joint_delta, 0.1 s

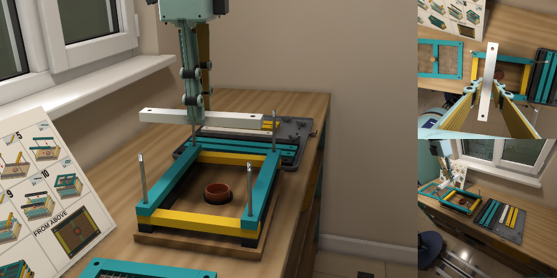R joints 3 25 128 -2 27 -33, 605 -33 268, 1 -1 -100, 52 -85 2, 29. Torso joints 252. Base. Camera 31 433 492, 71 -60 -37, -66 -75 -5

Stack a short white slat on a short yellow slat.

R466491531519486516483
